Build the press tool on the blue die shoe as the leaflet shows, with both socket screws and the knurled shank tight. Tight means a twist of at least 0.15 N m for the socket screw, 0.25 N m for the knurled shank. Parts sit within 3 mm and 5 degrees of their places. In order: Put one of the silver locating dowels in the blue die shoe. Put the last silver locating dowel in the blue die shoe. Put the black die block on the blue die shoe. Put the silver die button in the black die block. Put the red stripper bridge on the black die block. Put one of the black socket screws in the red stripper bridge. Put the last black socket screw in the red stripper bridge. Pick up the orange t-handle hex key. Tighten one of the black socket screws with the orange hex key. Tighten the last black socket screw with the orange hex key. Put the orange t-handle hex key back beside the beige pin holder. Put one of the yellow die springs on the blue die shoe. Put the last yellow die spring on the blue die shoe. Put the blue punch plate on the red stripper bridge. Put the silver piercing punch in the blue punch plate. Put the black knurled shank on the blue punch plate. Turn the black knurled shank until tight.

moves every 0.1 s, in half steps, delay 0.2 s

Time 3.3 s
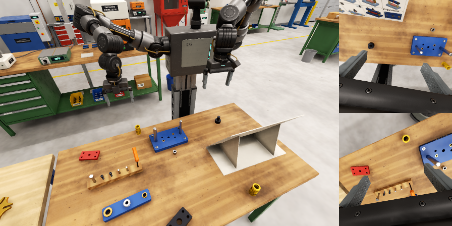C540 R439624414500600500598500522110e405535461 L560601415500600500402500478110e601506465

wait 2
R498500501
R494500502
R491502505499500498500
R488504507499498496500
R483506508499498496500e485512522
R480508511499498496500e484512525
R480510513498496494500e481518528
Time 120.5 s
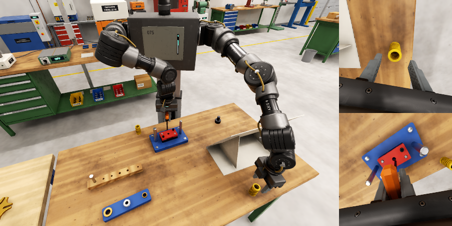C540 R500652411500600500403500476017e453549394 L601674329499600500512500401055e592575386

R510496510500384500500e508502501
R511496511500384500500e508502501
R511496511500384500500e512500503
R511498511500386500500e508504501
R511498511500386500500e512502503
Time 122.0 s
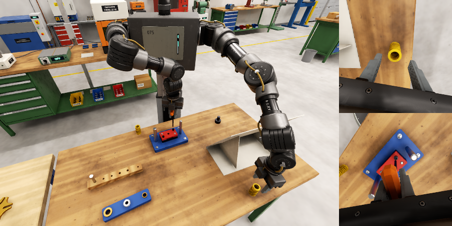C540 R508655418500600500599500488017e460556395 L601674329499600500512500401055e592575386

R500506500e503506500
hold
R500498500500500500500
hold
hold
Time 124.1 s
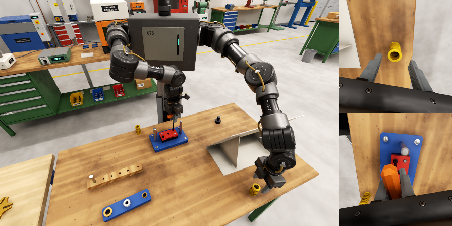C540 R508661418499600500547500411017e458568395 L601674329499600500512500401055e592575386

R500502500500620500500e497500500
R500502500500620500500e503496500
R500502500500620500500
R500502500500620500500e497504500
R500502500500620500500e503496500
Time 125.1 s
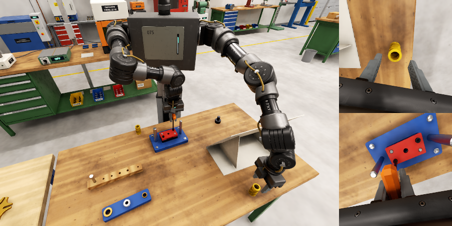C540 R508661418500600500400500502017e458567395 L601674329499600500512500401055e592575386

R499500498500620500500e500498500
R499500498500620500500
R499500498500620500500e503494500
R500500500500620500500
R500500500500618500500e497504500
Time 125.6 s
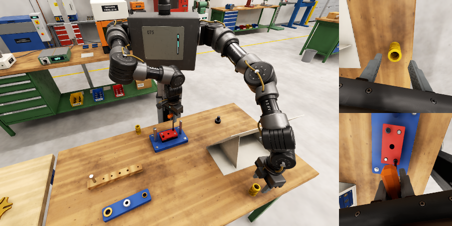C540 R508661418500600500450500587017e458568395 L601674329499600500512500401055e592575386

R500500500498618501500e506496501
R500500500500616500500e506494501
R498500501500598500500
R498500501500572500500
R498500501500540500500
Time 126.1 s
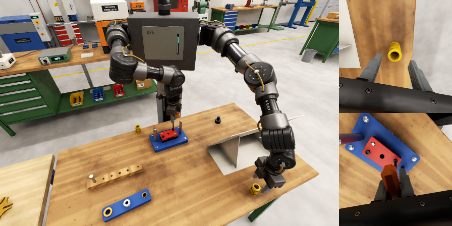C540 R508661418500600500547500588017e458568395 L601674329499600500512500401055e592575386

hold
hold
R500500500
hold
R500496500
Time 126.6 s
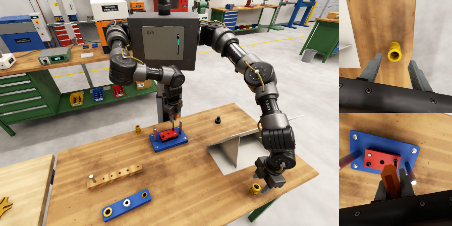C540 R508661418500600500567500574017e457569395 L601674329499600500512500401055e592575386

R498492501
R498486501
R498486501
R500488500500482500500
R500494500500448500500
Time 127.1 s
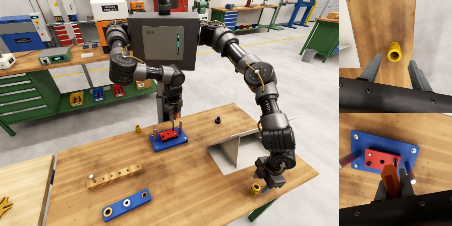C540 R508659418500600500567500574017e457568395 L601674329499600500512500401055e592575386

R500498500500414500500e507476499
R500500500500394500500
R500498500500386500500
R500498500500382500500
R500500500500378500500e508472501
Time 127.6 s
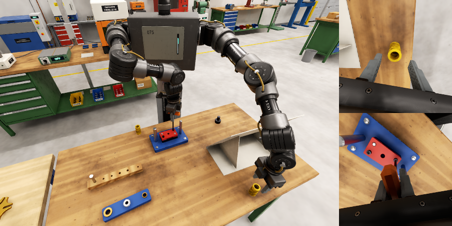C540 R508658418500600500512500599017e459563395 L601674329499600500512500401055e592575386

R500500500500378500500e510482503
R498500501500380500500e503496500 Le503494500
R498498501500380500500
R498500501500378500500e500504500
R500498500499378498500
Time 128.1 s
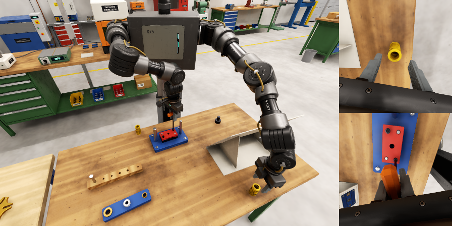C540 R508658418500600500421500561017e460560395 L601674329499600500512500401055e592575385

R500500500499380498500e500498500
R500498500500380500500e497506500
R500500500500380500500
R500500500500378500500e497502500
R500500500499378498500e500500500
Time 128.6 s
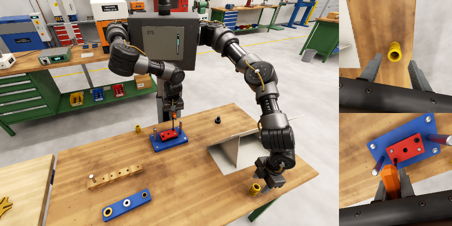C540 R508658418500600500408500462017e460560395 L601674329499600500512500401055e592574385

R498500501500380500500
R498500501500378500500e503498500
R500498500500380500500e494504499
R500498500500380500500
R500498500500378500500e497502500
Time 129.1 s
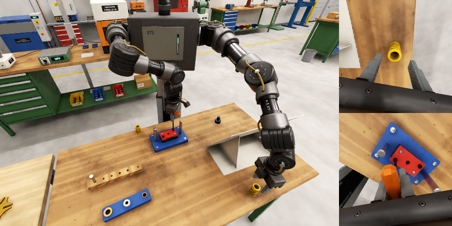C540 R508658418500600500487500401017e460560395 L601674329499600500512500401055e593575385

R498500501500378500500
R500500500500380500500e500498500 Le501500502
R500498500500386500500e494506499
R500500500500398500500
R500504500500424500500
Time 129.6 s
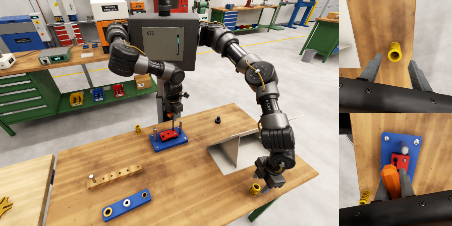C540 R508658418500600500580500439017e460560395 L601674329499600500512500401055e592575385

R500510500500460500500
R498514501
R498514501
R500512500500520500500
R500506500500552500500
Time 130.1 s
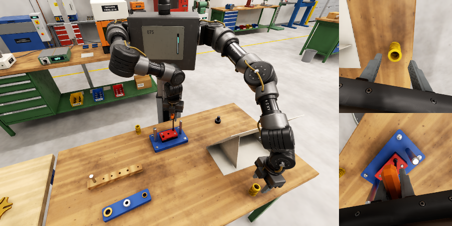C540 R508660418500600500598500479017e460561396 L601674329499600500512500401055e592575385

R498504501500584500500
R498502501500608500500
R500502500500618500500e492518499
R500502500500622500500
R500502500500624500500
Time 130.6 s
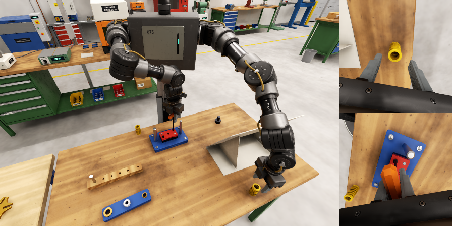C540 R508661418500600500569500427017e459565395 L601674329499600500512500401055e592575385

R500502500500624500500e496516501
R500502500499624498500e500500500
R500502500499622498500
R500502500500622500500e497506500
R500502500500622500500e500500500
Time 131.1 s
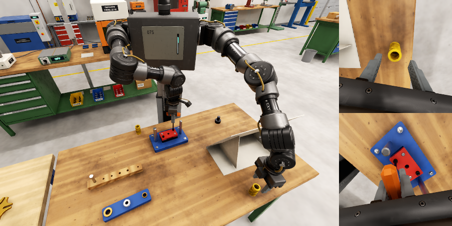C540 R508661418500600500471500404017e458568395 L601674329499600500512500401055e592575385

R500502500500622500500
R500502500500622500500e503496500
R499502498500622500500e503496500
R500502500500624500500
R500502500500622500500e503496500
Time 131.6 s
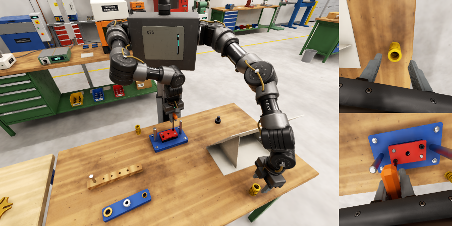C540 R508661418500600500403500477017e458568395 L601674329499600500512500401055e592575385

R500502500500622500500
R500502500500622500500e501506502
R500502500500620500500e500500500
R499502498500620500500
R500502500500622500500e500502500
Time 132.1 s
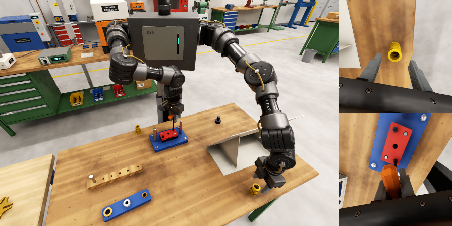C540 R508661418500600500432500573017e458568395 L601674329499600500512500401055e592575385

R499502498500622500500e503496500
R500502500500620500500
R500502500500616500500
R498502501500604500500e494508499
R497502500500576500500
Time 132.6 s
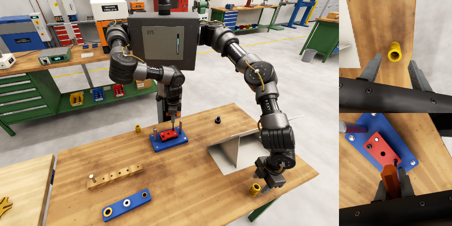C540 R508661418500600500529500596017e458570396 L601674329499600500512500401055e592575385

R498502501500538500500
hold
hold
hold
R500496500
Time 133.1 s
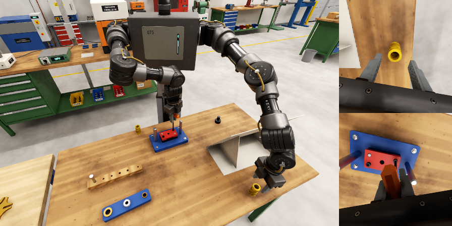C540 R508661418500600500568500574017e457570395 L601674329499600500512500401055e592575385

R500490500
R500484500
R498486501500494500500
R498490501500464500500
R500496500500430500500
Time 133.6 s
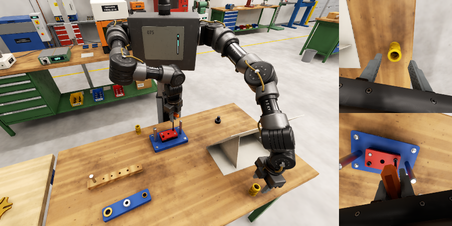C540 R508659418500600500566500575017e457568395 L601674329499600500512500401055e592575385

R500498500500402500500e510472500
R500500500500388500500
R500500500500380500500
R500500500500380500500
R500498500500380500500
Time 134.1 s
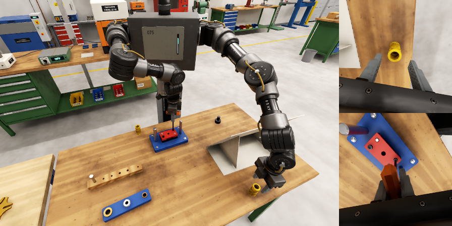C540 R508659418500600500491500600017e459563395 L601674329499600500512500401055e592575385

R498498501500380500500e503490500
R498500501500380500500
R500500500499380498500e500496500
R500500500499378498500e497504500
R500500500500378500500
